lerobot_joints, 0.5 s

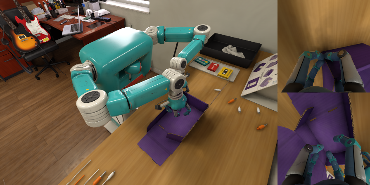R joints 103 44 -78 95 96 -77 -36, 508 -68 124, 20 15 -97, -33 94 7, 13, tips 0 -10 123, 40 0 123, 0 17 123, -28 0 123. L joints 91 51 -81 124 -109 76 137, 428 113 25, 31 -9 -94, 72 67 17, 3, tips 0 10 117, 7 0 116, 0 -7 113, -14 0 119. Torso joints 314. Base. Camera 642 -446 672, -50 47 -73, 73 68 -6
{"right_j1.pos": 103.2, "right_j2.pos": 44.3, "right_j3.pos": -77.9, "right_j4.pos": 95.4, "right_j5.pos": 95.7, "right_j6.pos": -77.0, "right_j7.pos": -35.5, "right_grip.pos": 10, "right_thumb_x.pos": 0.0, "right_thumb_y.pos": -9.6, "right_thumb_z.pos": 122.9, "right_index_x.pos": 40.1, "right_index_y.pos": 0.0, "right_index_z.pos": 123.3, "right_middle_x.pos": 0.0, "right_middle_y.pos": 16.8, "right_middle_z.pos": 122.7, "right_ring_x.pos": -27.7, "right_ring_y.pos": 0.0, "right_ring_z.pos": 123.3, "left_j1.pos": 91.0, "left_j2.pos": 51.1, "left_j3.pos": -81.3, "left_j4.pos": 124.2, "left_j5.pos": -108.6, "left_j6.pos": 75.9, "left_j7.pos": 137.1, "left_grip.pos": 3, "left_thumb_x.pos": 0.0, "left_thumb_y.pos": 10.1, "left_thumb_z.pos": 117.0, "left_index_x.pos": 6.6, "left_index_y.pos": 0.0, "left_index_z.pos": 115.5, "left_middle_x.pos": 0.0, "left_middle_y.pos": -6.7, "left_middle_z.pos": 112.8, "left_ring_x.pos": -13.6, "left_ring_y.pos": 0.0, "left_ring_z.pos": 118.9, "t1.pos": 314.1, "forward.pos": 0.0, "left.pos": 0.0, "turn_left.pos": 0.0}

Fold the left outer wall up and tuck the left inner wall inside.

{"right_j1.pos": 102.3, "right_j2.pos": 26.7, "right_j3.pos": -73.1, "right_j4.pos": 71.8, "right_j5.pos": 102.2, "right_j6.pos": -78.4, "right_j7.pos": -66.2, "right_grip.pos": 32, "right_thumb_x.pos": 0.0, "right_thumb_y.pos": -26.6, "right_thumb_z.pos": 123.9, "right_index_x.pos": 26.4, "right_index_y.pos": 0.0, "right_index_z.pos": 123.3, "right_middle_x.pos": 0.0, "right_middle_y.pos": 26.8, "right_middle_z.pos": 123.6, "right_ring_x.pos": -26.2, "right_ring_y.pos": 0.0, "right_ring_z.pos": 123.3, "left_j1.pos": 90.2, "left_j2.pos": 50.4, "left_j3.pos": -82.0, "left_j4.pos": 123.6, "left_j5.pos": -109.5, "left_j6.pos": 75.6, "left_j7.pos": 137.2, "left_grip.pos": 0, "left_thumb_x.pos": 0.0, "left_thumb_y.pos": -7.8, "left_thumb_z.pos": 103.0, "left_index_x.pos": -17.1, "left_index_y.pos": 0.0, "left_index_z.pos": 93.8, "left_middle_x.pos": 0.0, "left_middle_y.pos": 8.1, "left_middle_z.pos": 101.8, "left_ring_x.pos": 18.5, "left_ring_y.pos": 0.0, "left_ring_z.pos": 89.9, "t1.pos": 319.4, "forward.pos": 0.0, "left.pos": 0.0, "turn_left.pos": 0.0}
